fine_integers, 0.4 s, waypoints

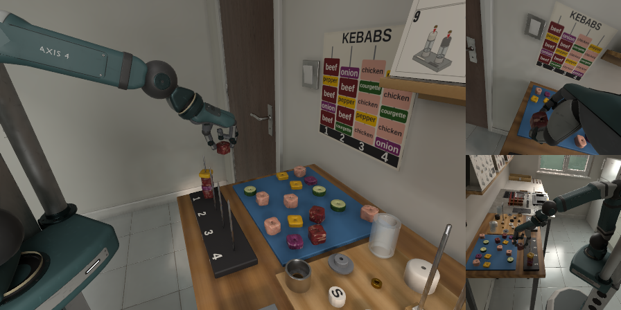R 349 425 162, -16 30 -94, 88 48 0, 19, tips 15 24 125, 16 70 126, 6 45 65. Base. Camera 654 -104 406, -42 81 -41, 90 43 -9
34879,42495,16193,-14507,-24393,-2525,1856,1547,2355,12471,1571,6972,12567,621,4451,6471,0,0,0

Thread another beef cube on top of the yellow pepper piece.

30845,38712,17652,-14288,-24496,-2478,352,1599,3032,12360,1604,6369,12443,623,4458,6469,1,0,5
